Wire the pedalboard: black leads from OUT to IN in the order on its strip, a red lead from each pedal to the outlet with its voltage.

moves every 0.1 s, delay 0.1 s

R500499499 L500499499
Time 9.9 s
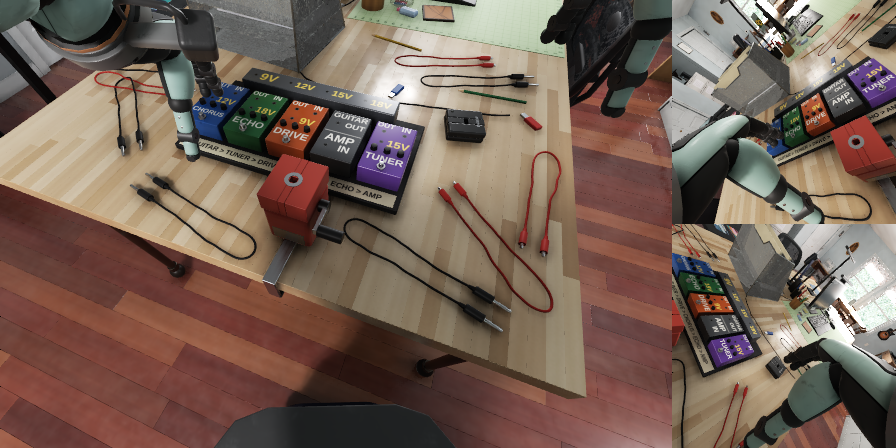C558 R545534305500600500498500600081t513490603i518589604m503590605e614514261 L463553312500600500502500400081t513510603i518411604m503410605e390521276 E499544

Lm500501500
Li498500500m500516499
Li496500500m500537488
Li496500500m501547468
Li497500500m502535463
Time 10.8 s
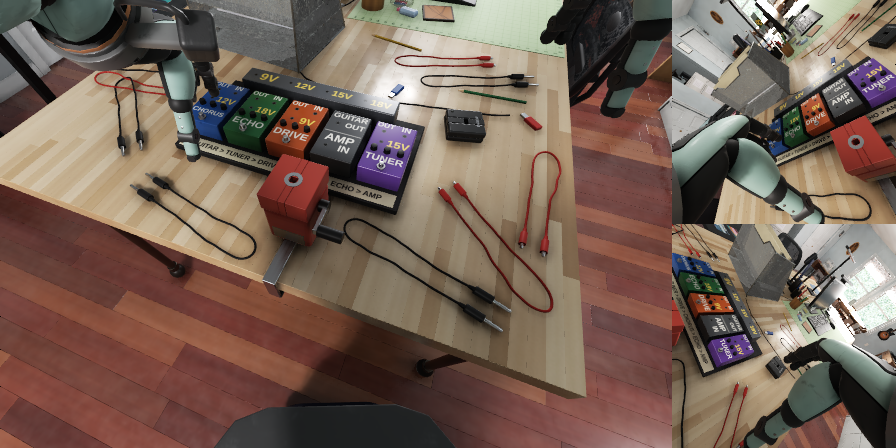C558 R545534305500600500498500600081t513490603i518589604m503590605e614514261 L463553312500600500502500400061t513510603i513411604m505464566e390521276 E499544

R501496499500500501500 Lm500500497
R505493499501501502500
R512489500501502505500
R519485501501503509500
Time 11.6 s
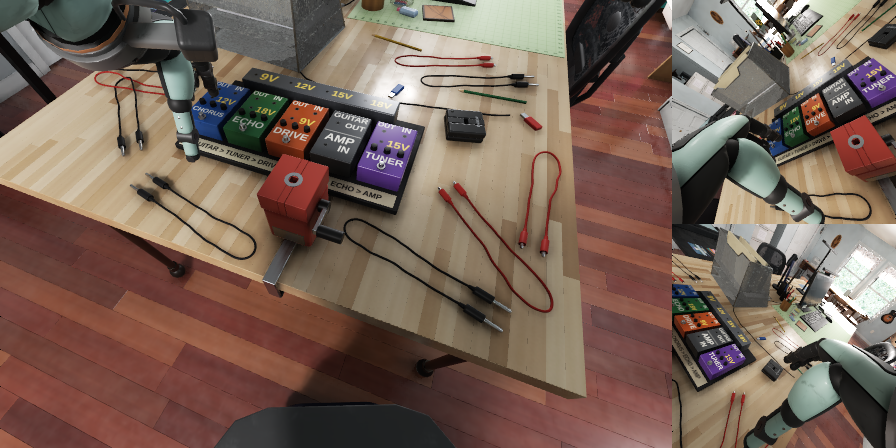C558 R560527306476597504507498600081t513490603i518589604m503590605e622518246 L463553312500600500502500400061t513511603i513411604m505464563e390521276 E499544

R540513503503507518500
R537522503503507517500
R532529503502506515500e498502459
R529534503502505513500e498505471
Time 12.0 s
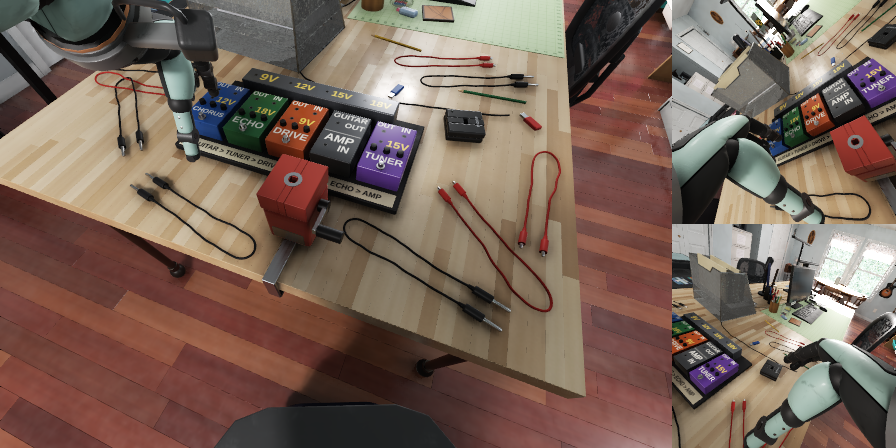C557 R576535309452587510518498598081t513490603i518589604m503590605e625519219 L463553312500600500502500400061t513511603i513411604m505464563e390521276 E499544

R524534502502505511500e498505481
R519530501501504509500
R514522500501503506500
R509514500501502503500
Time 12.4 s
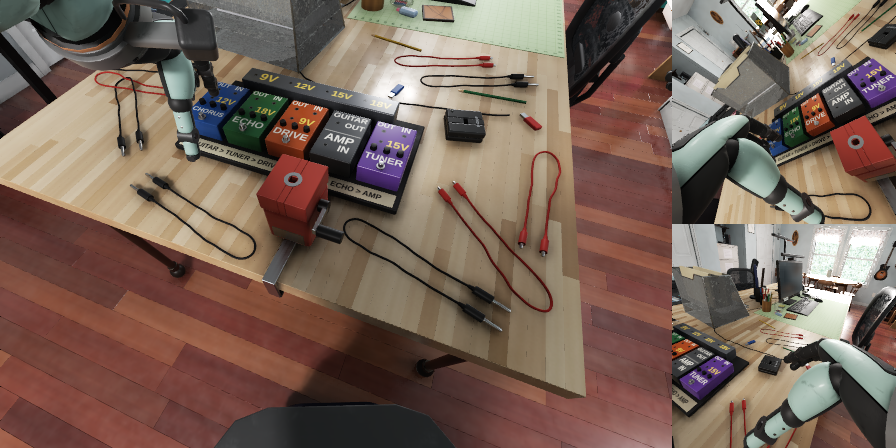C557 R586550310439577516525500597081t513490603i518589604m503590605e624521208 L463553312500600500502500400061t513511603i513411604m505464563e390521276 E499544

R504507499500501501500
hold
R499499499500500500500
hold
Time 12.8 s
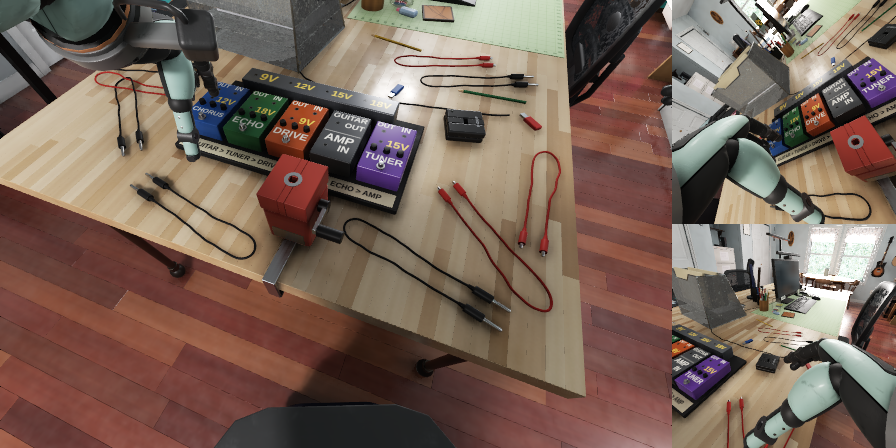C557 R588552310438576516526500597081t513490603i518589604m503590605e624522207 L463553312500600500502500400061t513511603i513411604m505464563e390521276 E499544

hold
L499499499
L499501499499502502500
L498504500498506506500
R499498499 L496507501496509509500e504502504
L495511502494512513500e504499504
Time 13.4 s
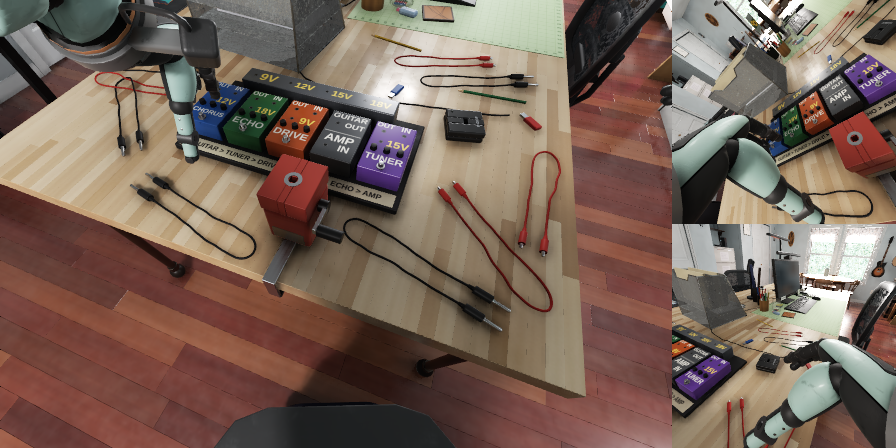C557 R588552310438576516525500597081t513490603i518589604m503590605e624522207 L462554313496600498498498400061t513511603i513411604m505464563e390521277 E499544

L493514502492516516500e508500506
L492516502490520518500e506503507
L490518503488524521500e509505510
L488519504486528523500e511502510
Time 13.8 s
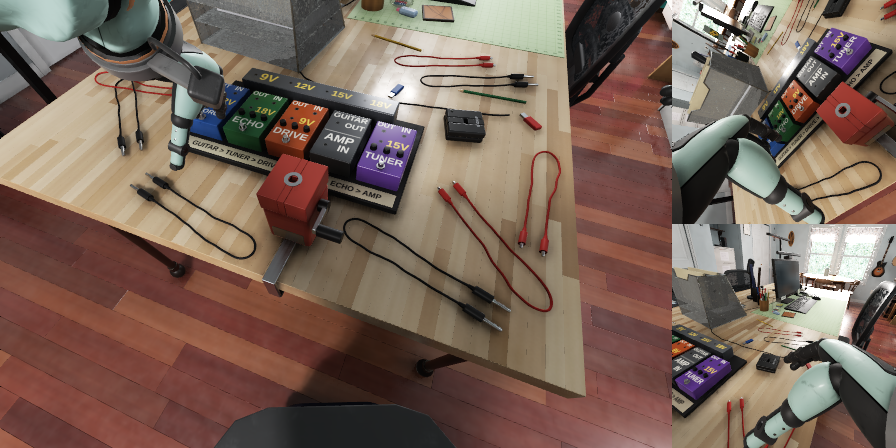C557 R588552310438576516525500597081t513490603i518589604m503590605e624522207 L459561314471595490476483404061t513511603i513411604m505464563e393521279 E499544

L486521504484531524500e511501509
L485521505482534524500e512504510
L484520506479536524500e514504511
L482520507476538523500e515501510
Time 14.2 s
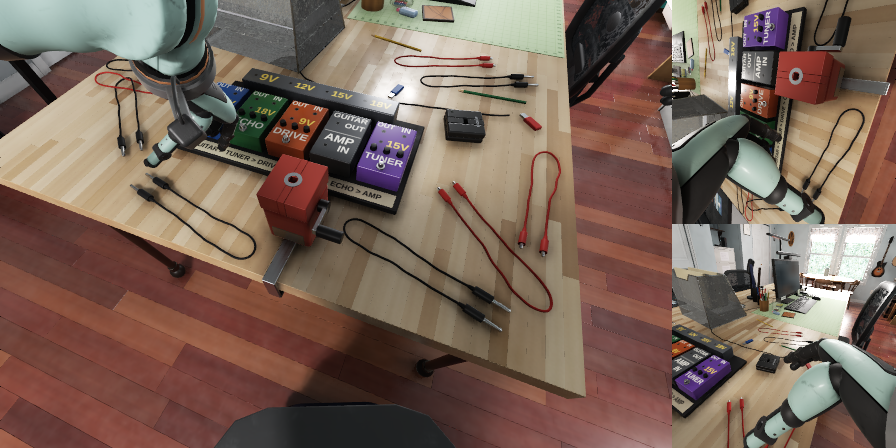C557 R588552310438576516526500597081t513490603i518589604m503590605e624522207 L451571317431572494447443437061t513511603i513411604m505464563e399523284 E499544

L482520509474540522500e515503510
L482519511472541520500e516503510
L482518511470541519500e515503509
L482518511469540517500e516503509
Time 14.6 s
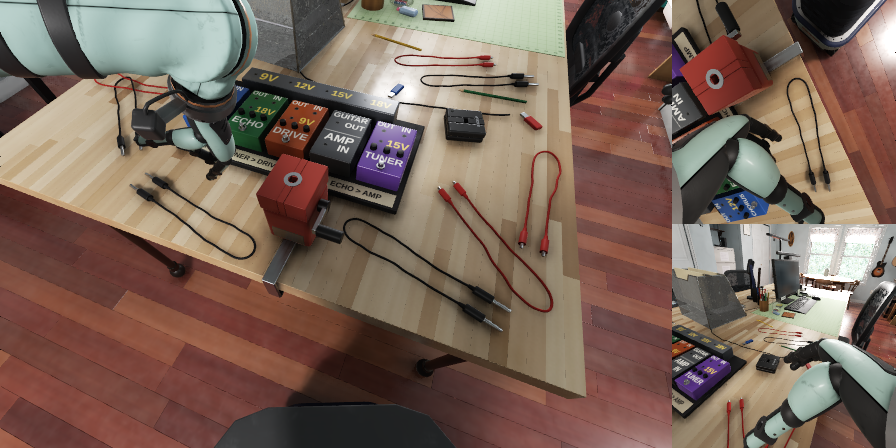C557 R588552310438576516526500597081t513490603i518589604m503590605e624522207 L442580322414547518452412502061t513511603i513411604m505464563e406524288 E499544

L482517512468539515500e516505509
L483516512467537513500e515505508
L484515511467534511500e516502507
L485514509467532509500e516503507
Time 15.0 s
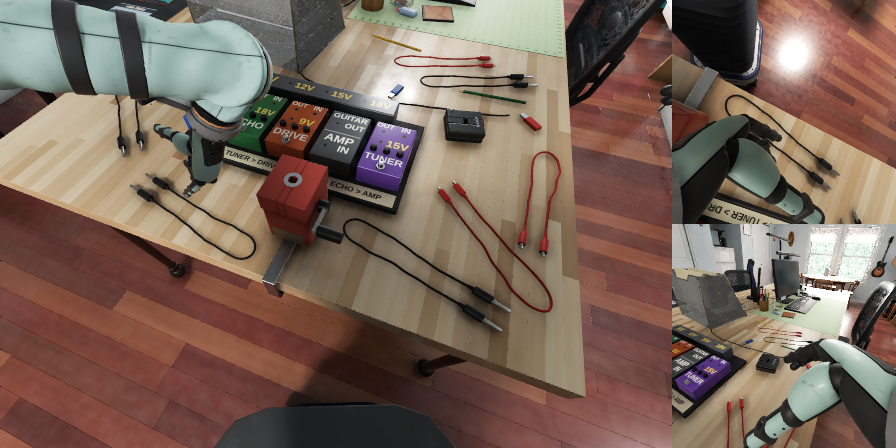C557 R588552310438576516526500597081t513490603i518589604m503590605e624522207 L436587328420544542486419557061t513511603i513411604m505464563e411525290 E499544

L486512508468529507500e514504506
L486511508470526505500e513502505
L487509506472523504500e512501504
L489507505474519503500e511503504
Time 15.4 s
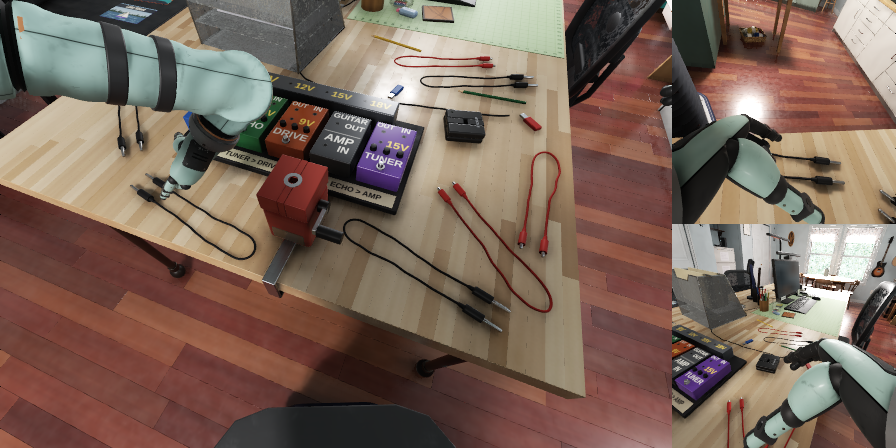C557 R588552310438576516526500597081t513490603i518589604m503590605e624522207 L430593333435558549526456586061t513511603i513411604m505464563e417525293 E499544

L490505504477516502500e509503503
L491504502481514502500e508503503
L493502501485511501500e506502502
L495502501489507501500e506503502
